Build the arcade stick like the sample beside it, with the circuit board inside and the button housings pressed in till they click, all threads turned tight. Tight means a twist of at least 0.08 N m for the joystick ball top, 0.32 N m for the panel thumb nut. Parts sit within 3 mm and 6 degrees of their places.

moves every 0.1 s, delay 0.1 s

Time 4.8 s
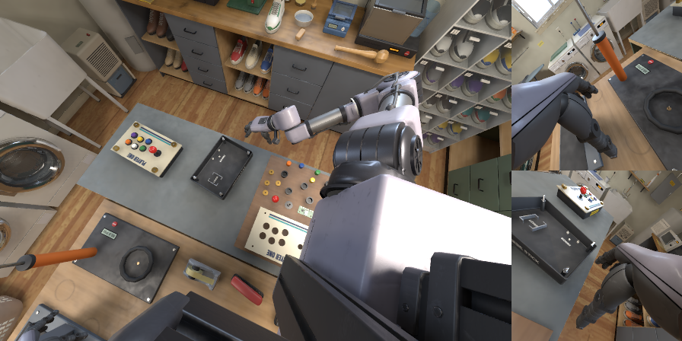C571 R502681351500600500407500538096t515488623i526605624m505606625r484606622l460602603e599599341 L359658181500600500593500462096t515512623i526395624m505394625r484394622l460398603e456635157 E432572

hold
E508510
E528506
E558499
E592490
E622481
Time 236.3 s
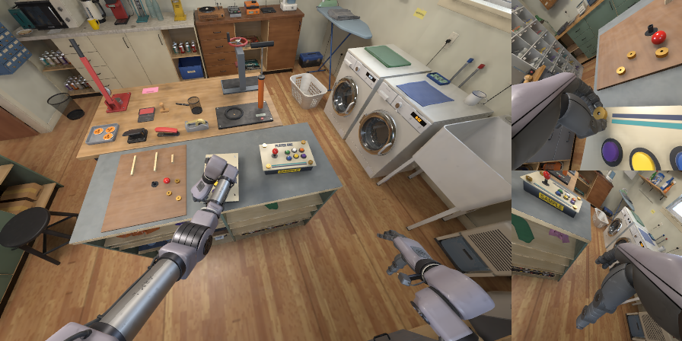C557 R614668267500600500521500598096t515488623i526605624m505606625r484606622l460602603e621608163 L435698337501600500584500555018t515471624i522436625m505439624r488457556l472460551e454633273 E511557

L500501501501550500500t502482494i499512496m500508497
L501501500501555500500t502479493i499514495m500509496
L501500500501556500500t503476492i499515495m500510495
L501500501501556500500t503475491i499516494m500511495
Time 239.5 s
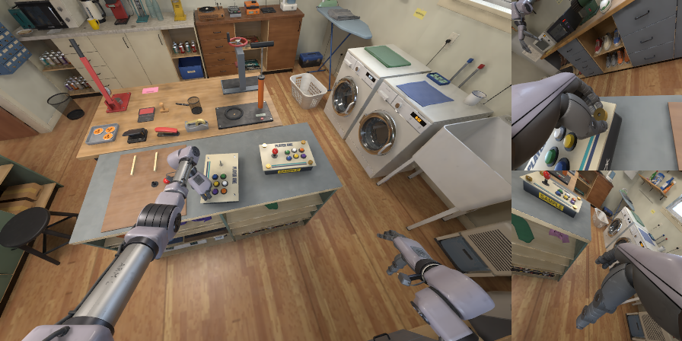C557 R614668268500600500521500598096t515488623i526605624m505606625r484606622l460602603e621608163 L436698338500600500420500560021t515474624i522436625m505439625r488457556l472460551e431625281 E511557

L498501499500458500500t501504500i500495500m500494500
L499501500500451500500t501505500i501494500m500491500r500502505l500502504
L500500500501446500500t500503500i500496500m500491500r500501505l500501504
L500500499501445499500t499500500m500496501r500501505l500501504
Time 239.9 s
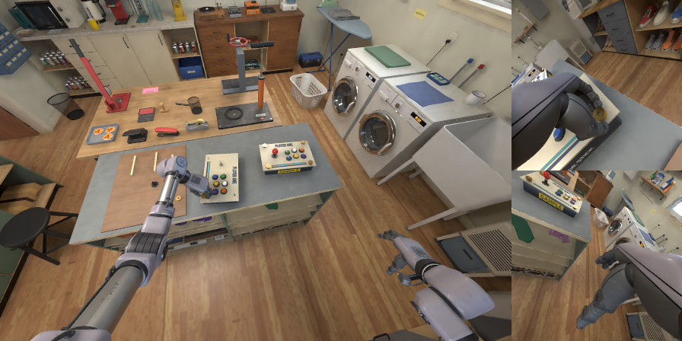C557 R614668267500600500521500598096t515488623i526605624m505606625r484606622l460602603e621608163 L435698338499600499400499508031t516478625i522431625m505432625r488458558l472461553e421638267 E511557

L501500499501445499500r500501505l500501504
L501500500501444499500r500501505l500501504
L501500499501444499500t500499500m500501500r500501504l500501504
L501499500502445499500
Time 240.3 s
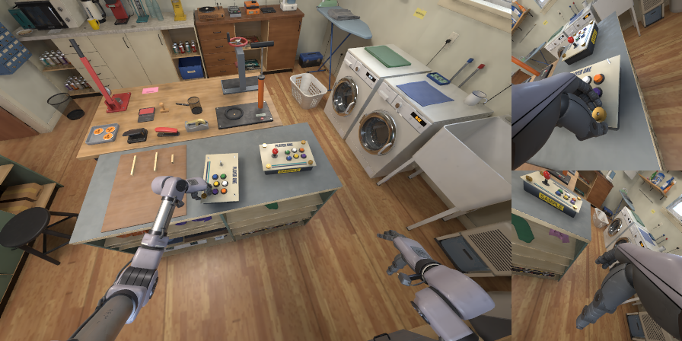C557 R614668267500600500521500598096t515488623i526605624m505606625r484606622l460602603e621608163 L435698337499600498424498435032t515477625i523430625m505430626r489459564l473462558e414649246 E511557

L501499500502444500500
L501499500501445500500
L501499500501444500500
L500499501501445501500
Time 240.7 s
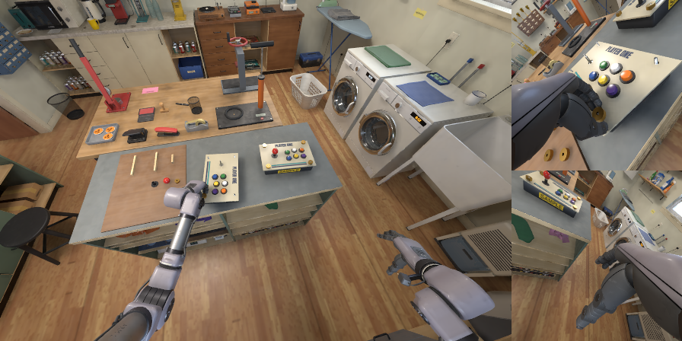C557 R614668267500600500521500598096t515488623i526605624m505606625r484606622l460602603e621608163 L435698337501600498493498400031t515476625i523430625m505430626r489460566l473462560e427656234 E511557

L501499501501445501500
L501500501501445501500
L501500500500445501500
L500499501500444501500
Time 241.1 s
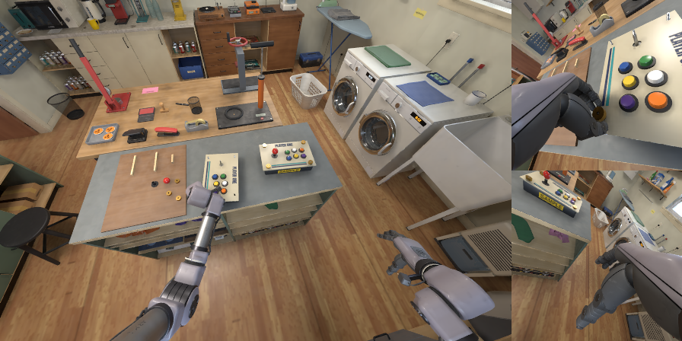C557 R614668267500600500521500598096t515488623i526605624m505606625r484606622l460602603e621608163 L435698337501600499566498425031t515476625i523430625m505430626r489460566l473462560e444656236 E511557

L500499501500445501500
L500499501500445501500
L500499501500445501500
L500499501500446501500
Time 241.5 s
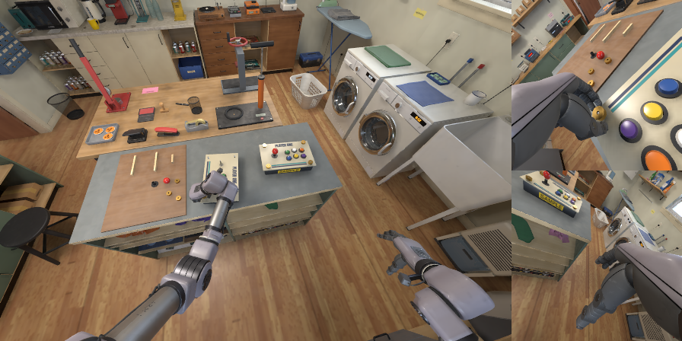C557 R614668267500600500521500598096t515488623i526605624m505606625r484606622l460602603e621608163 L436698337501600500600499495031t515476625i523430625m505430626r489460566l473462560e453648252 E511557

L499500500500445501500
L499501500499445500500
L499500500499452500500
L499499500500473500500
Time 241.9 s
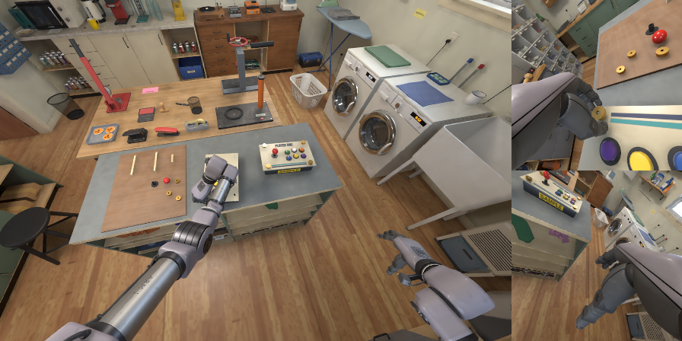C557 R614668267500600500521500598096t515488623i526605624m505606625r484606622l460602603e621608163 L436698338500600500575500566031t515476625i523430625m505430625r489460566l473462560e454633273 E511557

L500500499500491500500
hold
hold
L499500501500501500500t500497500i500502500m500503500
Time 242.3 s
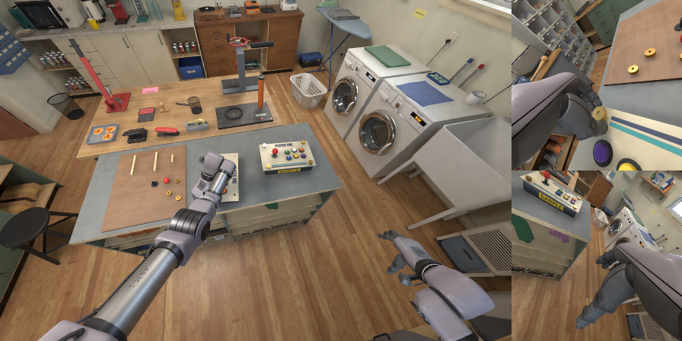C557 R614668267500600500521500598096t515488623i526605624m505606625r484606622l460602603e621608163 L436698337500600500565500576031t515476625i523430625m505430625r489460566l473462560e453625280 E511557

L499500500500503500500t500495500i500504500m500505500
L500500500500504500500t500495500i500504500m500505500
L500500500500508500500t500495500i500505500m500505500
L500500501500525500500t500500499i500505500m500505500
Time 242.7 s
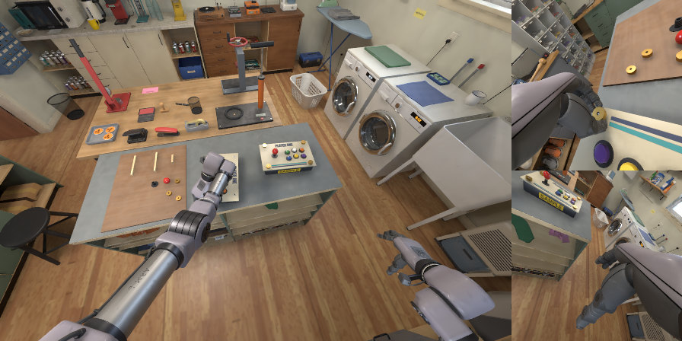C557 R614668267500600500521500598096t515488623i526605624m505606625r484606622l460602603e621608163 L435698337500600500568500573023t515472625i522434625m505435625r489460566l473462560e453626279 E511557

L500501500500542500500t500501500i500501500m500506500
L501501499500552500500t501494498i500503499m500503498
L501500500501554500500t501482495i499507498m500506497r500500498l500500498
L501500501501556500500t502472490i499513496m500509495r500500497
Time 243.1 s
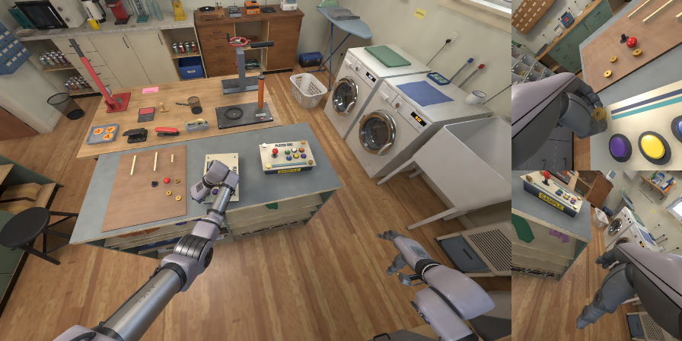C557 R614668267500600500521500598096t515488623i526605624m505606625r484606622l460602603e621608163 L435698337501600499597499522020t515472624i522435625m505438625r489460566l473462560e454639265 E511557

L500499500501555501500t503472490i499515495m500512495l500500497
L500499500501555500500t503473490m500512494r500500497
L500499500501555500500r500500497l500500498
L500499501501555500500l500500498
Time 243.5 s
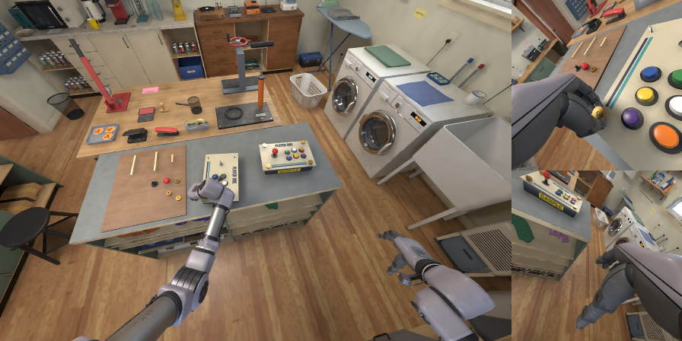C557 R614668267500600500521500598096t515488623i526605624m505606625r484606622l460602603e621608163 L435698337500600499578499438017t515469624i522435625m505438625r489460561l473462556e448654241 E511557

L500499501501554500500r500500497l500500498
L500499501500554500500
L500499501500554500500i499515495m500512495r500499497l500499498
L500499501500554499500
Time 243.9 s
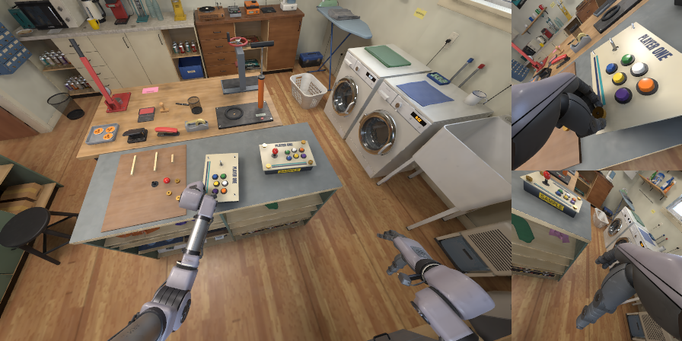C557 R614668267500600500521500598096t515488623i526605624m505606625r484606622l460602603e621608163 L435699337500600499521499402017t514469624i522435625m505438625r488460559l473462554e438656233 E511557

L500499501500554499500
L501499500500553499500r500499499l500499498
L501499500500554499500
L501499500500555499500
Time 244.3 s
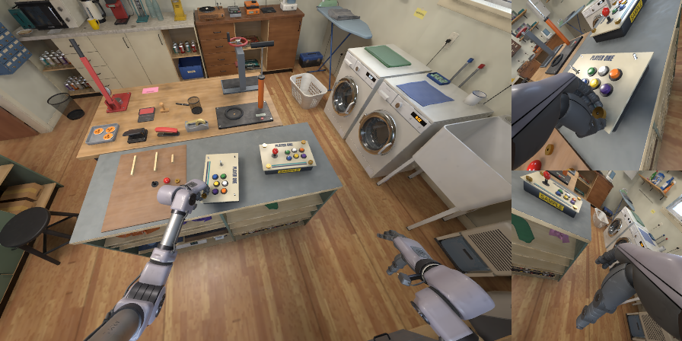C557 R614668267500600500521500598096t515488623i526605624m505606625r484606622l460602603e621608163 L435699337499600500438499422017t514469624i522435625m505438625r488458556l472461552e417652239 E511557

L501499500500554499500
L501499500499555499500
L501500500499554500500
L501500500500555500500
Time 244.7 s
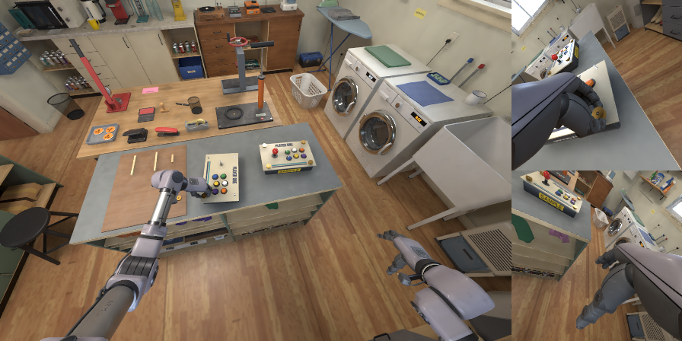C557 R614668267500600500521500598096t515488623i526605624m505606625r484606622l460602603e621608163 L435699338499600500401499489017t514469624i522436625m505438625r488458556l472460551e416643259 E511557

L501500500500553500500
L501500500499544500500
L501499500499535500500
L501500500500530501500
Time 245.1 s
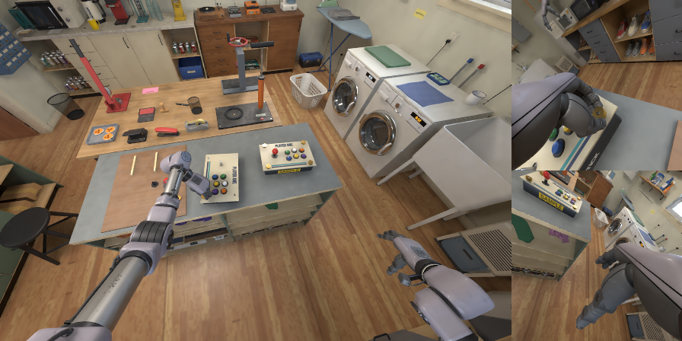C557 R614668267500600500521500598096t515488623i526605624m505606625r484606622l460602603e621608162 L435698338501600500411501546017t514469624i522435625m505438625r488458556l472460551e425632274 E511557

L501500499500526501500
L501499499500514501500t505473490i499515495r500499499l500499499
hold
hold
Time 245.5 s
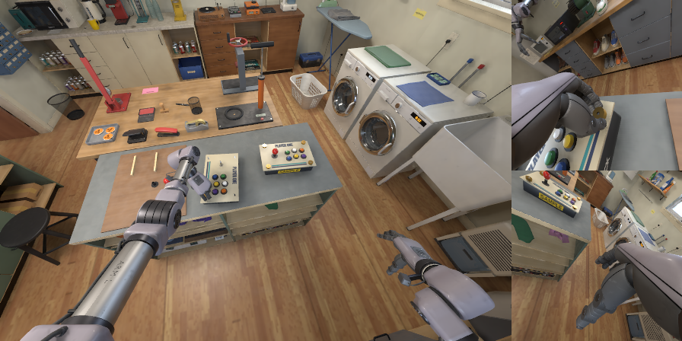C557 R614668267500600500521500598096t515488623i526605624m505606625r484606622l460602603e621608162 L435698338501600500428501569017t515470624i522436625m505439625r488457556l472460551e433620285 E511557

L500500500499500501500
hold
hold
L500500499500500501500
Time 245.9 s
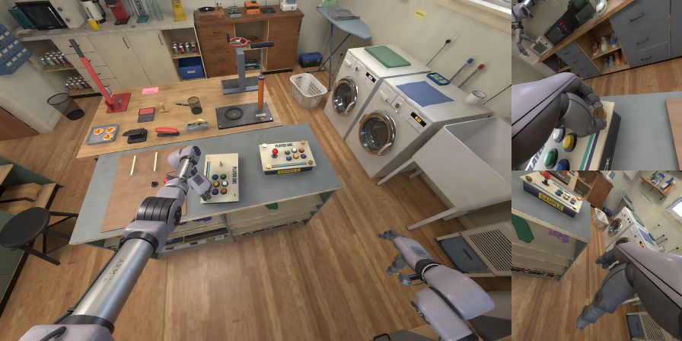C557 R614668267500600500521500598096t515488623i526605624m505606625r484606622l460602603e621608163 L435698338501600500428501569017t515470624i522436625m505439625r488457555l472459551e434618287 E511557

hold
hold
hold
L500500500500500500500
hold
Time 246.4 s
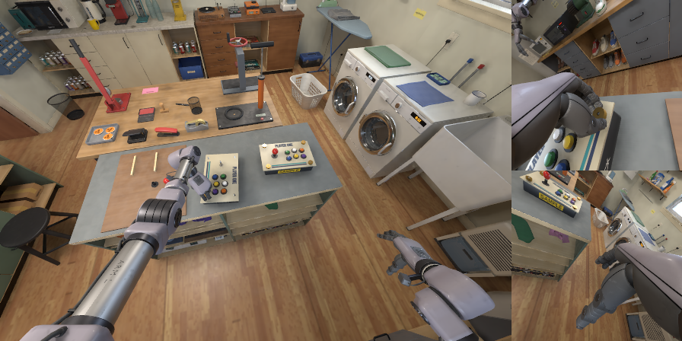C557 R614668267500600500521500598096t515488623i526605624m505606625r484606622l460602603e621608163 L435698338501600500428500570017t515470624i522436625m505439625r488457555l472459551e434619286 E511557

hold
hold
L500500500500498501500t502480493i499510497m500507497
L499500499500497501500t501494498i500503499m500502499
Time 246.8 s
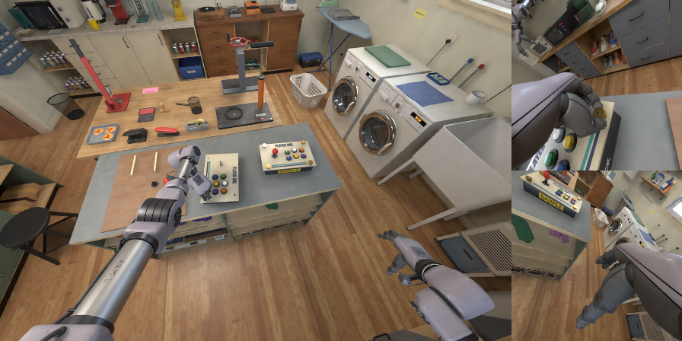C557 R614668267500600500521500598096t515488623i526605624m505606625r484606622l460602603e621608163 L435698338501600500429501570017t515470624i522436625m505439625r488457555l472459551e434618286 E511557

L499499499499497501500t500501500i500499500m500499500
L499499500499494501500
L499499501500481501500t501500500i500499500m500499500
L499501500500468501500i500499500m500499500
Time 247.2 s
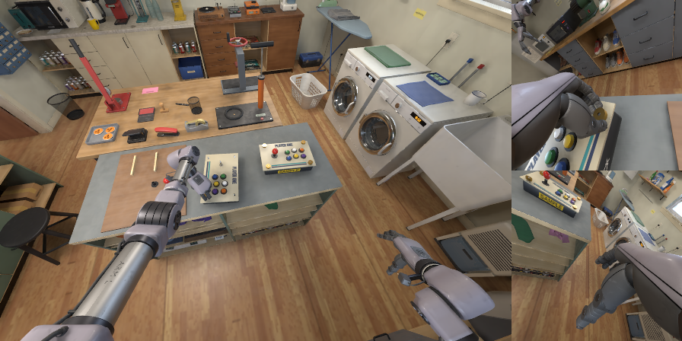C557 R614668267500600500521500598096t515488623i526605624m505606625r484606622l460602603e621608163 L436698338501600500425501566022t515473625i522435625m505438625r488457555l472459551e432622284 E511557

L498501498500459500500t500503500i500497500m500497500
L499501500500452500500t500506500i501494500m500493500r500501503l500501503
L500501499500447500500t500504500i500495500m500492500r500501505l500501504
L501501499501446499500t500502500i500498500m500495500r500501505l500501504
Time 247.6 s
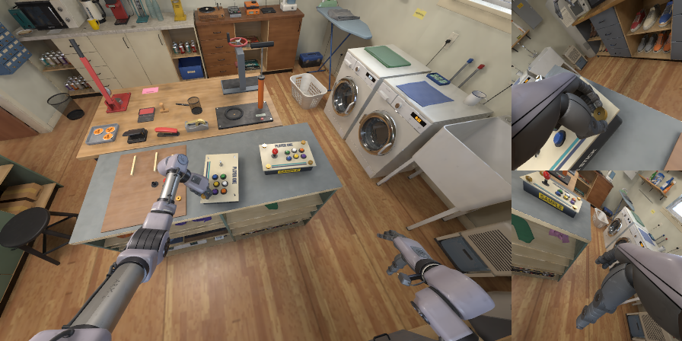C557 R614668267500600500521500598096t515488623i526605624m505606625r484606622l460602603e621608163 L435698338499600499400499507030t515476625i523430625m505433625r488457557l472460552e418641262 E511557

L501500499501445499500t500499500i500501500m500499500r500501505l500501505
L500500499501445499500r500501505
L500500500501445500500r500501504l500501504
L500500500501445500500r500501503l500501502
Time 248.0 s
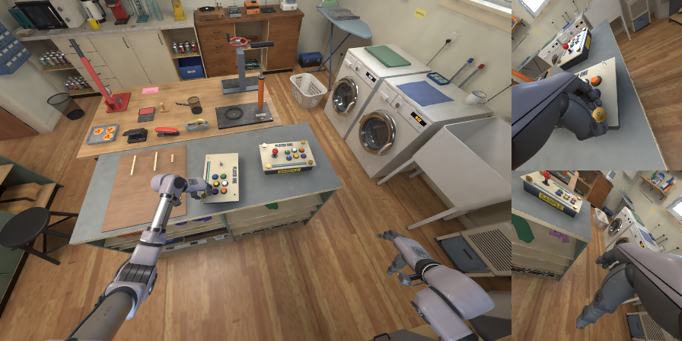C557 R614668267500600500521500598096t515488623i526605624m505606625r484606622l460602603e621608163 L435698337500600499418499442032t515477625i523430625m505430625r489459563l473461557e414649246 E511557

L501500500501444500500
L501500500501444500500
L500500500501445501500
L500500501501445501500
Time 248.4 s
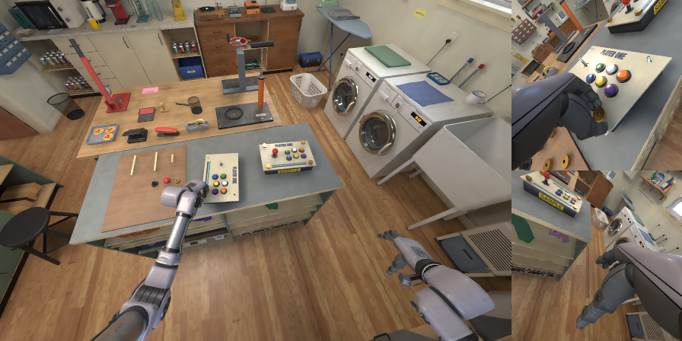C557 R614668267500600500521500598096t515488623i526605624m505606625r484606622l460602603e621608163 L435698337501600498484499401031t515476625i523430625m505430625r489460566l473462559e426656234 E511557

L501500501501445502500
L501500501500445502500
L501499501500444501500
L500499501501445501500
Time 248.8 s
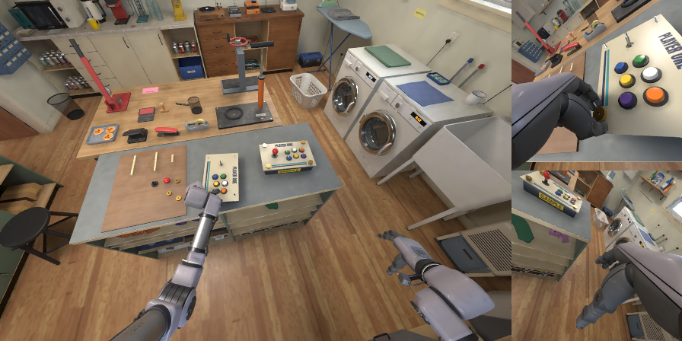C557 R614668267500600500521500598096t515488623i526605624m505606625r484606622l460602603e621608163 L435698337501600499558498419031t515476625i523430625m505430625r489460566l473462559e444655236 E511557

L500499500500445502500
L500499500499445502500
L500499501500445501500
L500499501500445501500
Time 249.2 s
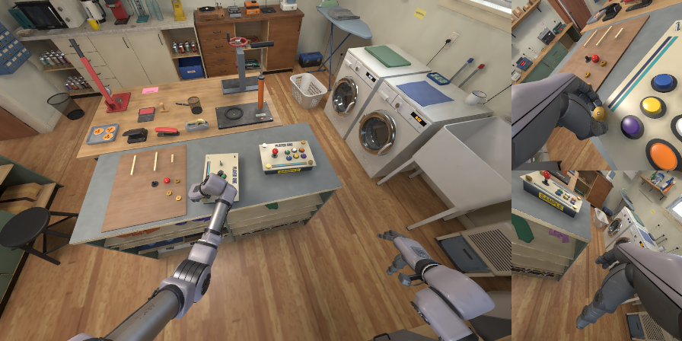C557 R614668267500600500521500598096t515488623i526605624m505606625r484606622l460602603e621608163 L435698337501600500600499494031t515476625i523430625m505430625r489460566l473462559e454645257 E511557

L500500501499445501500
L500499501499447501500
L499500500499453500500
L499499499500471500500
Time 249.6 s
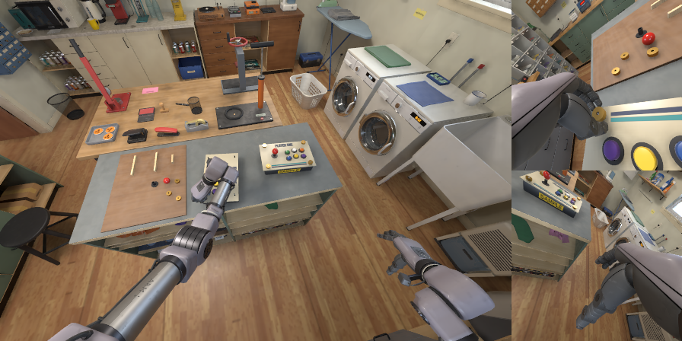C557 R614668267500600500521500598096t515488623i526605624m505606625r484606622l460602603e621608162 L436698338500600500581500558031t515476625i523430625m505430625r489460566l473462559e454633273 E511557

hold
hold
hold
L499500501500502500500t500497500i500502500m500502500
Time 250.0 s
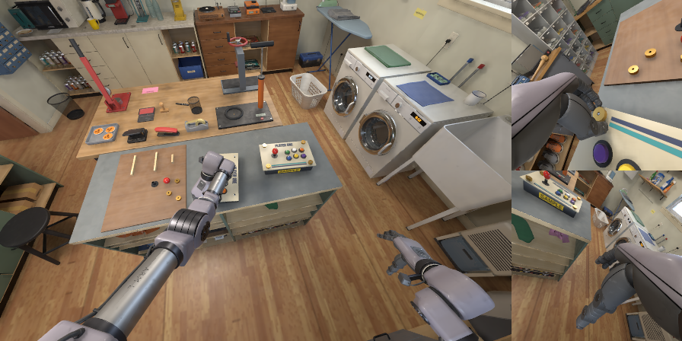C557 R614668267500600500521500598096t515488623i526605624m505606625r484606622l460602603e621608163 L435698337500600500564500577031t515476625i523430625m505430625r489460566l473462559e453625280 E511557

L500501500499503500500t500494500i500505500m500505500
L500501500499504500500m500505500
L500500500500508500500t500495500i500505500m500505500
L500500500501525500500t500501500i500505500m500505500
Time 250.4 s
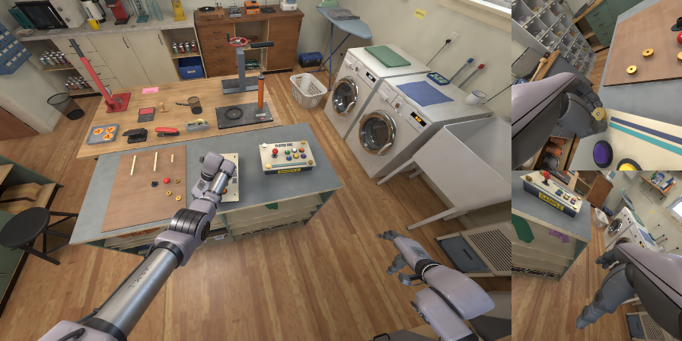C557 R614668267500600500521500598096t515488623i526605624m505606625r484606622l460602603e621608163 L435698338500600499567500574023t515472625i522434625m505434625r489460566l473462559e453625280 E511557

L500500500501543500500i500501500m500505500
L501501499500552500500t500492498i500503499m500503498
L501500500500555501500t501480494i499507498m500506497r500500498l500500498
L500500500501556501500t502470489i499513496m500509495r500500497
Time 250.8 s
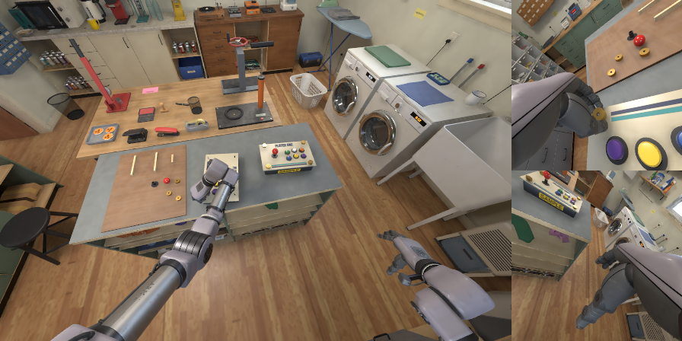C557 R614668267500600500521500598096t515488623i526605624m505606625r484606622l460602603e621608163 L435698338501600499595499532021t516473625i522436626m505438626r489460566l473462559e454640265 E511557

L500499500501554500500t502470489i499514495m500511495l500500497
L499499500501554500500t503472489i499515495m500512495r500500497
L499499501501554500500i499516494r500500497l500500498
L499499500501555500500l500500498
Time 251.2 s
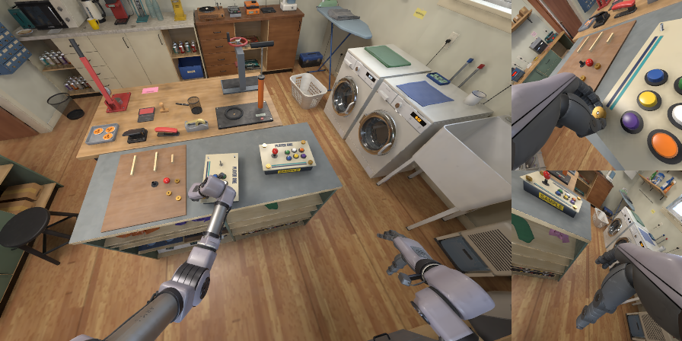C557 R614668267500600500521500598096t515488623i526605624m505606625r484606622l460602603e621608163 L435699337501600499589499455017t515469624i522436626m505438625r489460562l473462556e451652245 E511557

L499499501501555500500r500500497l500500498
L499499501501555500500
L500499501501554499500r500499497l500499498
L500499501501554499500
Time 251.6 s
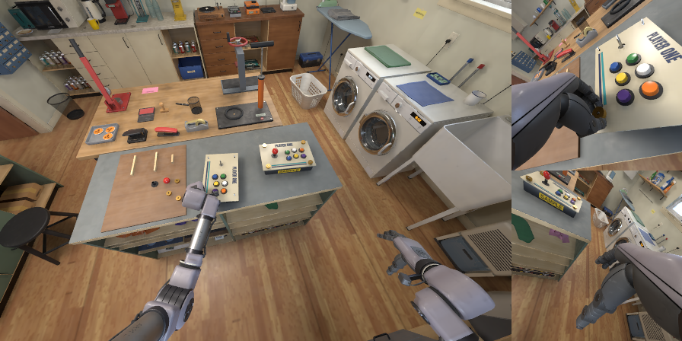C557 R614668267500600500521500598096t515488623i526605624m505606625r484606622l460602603e621608163 L435699337499600499530499405017t515469624i522436625m505438625r489460559l473462554e438656233 E511557

L500499501500555499500
L500499501500555499500m500511495r500499499l500499498
L500499501500555499500
L500499501499554499500
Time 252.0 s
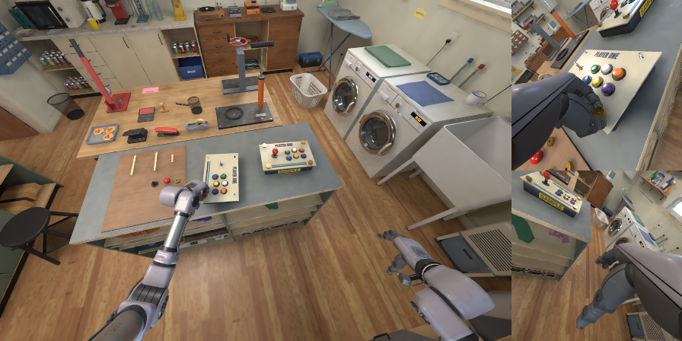C557 R614668267500600500521500598096t515488623i526605624m505606625r484606622l460602603e621608163 L435699337499600500445499416017t515469624i522436625m505438625r488458557l472461552e417652239 E511557

L500499501499554499500
L500499500499555498500
L501499500499555498500
L501499500499555499500
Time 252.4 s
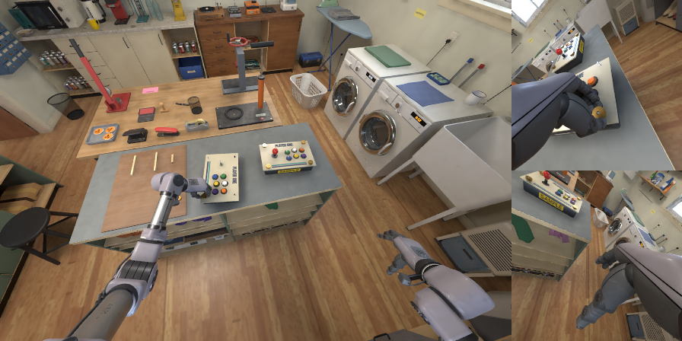C557 R614668267500600500521500598096t515488623i526605624m505606625r484606622l460602603e621608162 L435699337499600500405499469017t515469624i522436625m505438625r488458556l472460551e414646253 E511557

L501499500500553500500
L501499500499544500500
L501499500499534500500
L500499500500529501500
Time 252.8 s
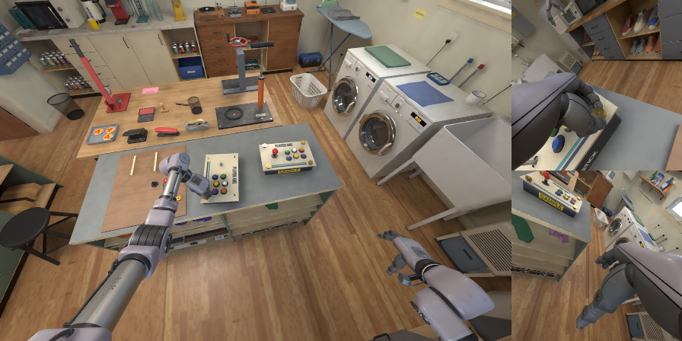C557 R614668267500600500521500598096t515488623i526605624m505606625r484606622l460602603e621608162 L435699338501600500411501546017t515469624i522436625m505438625r488458556l472460551e428629278 E511557

L500499499500525501500
L501499499499515501500
L500499499499506501500
hold
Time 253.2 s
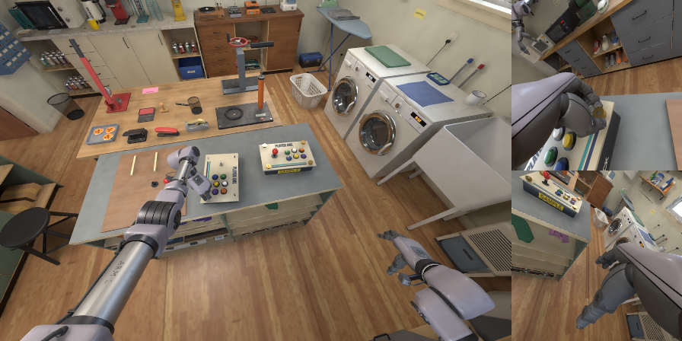C557 R614668267500600500521500598096t515488623i526605624m505606625r484606622l460602603e621608162 L435699338501600500427500569017t515470624i522436625m505438625r488458556l472460551e433619286 E511557

hold
L500500499500500500500
hold
hold
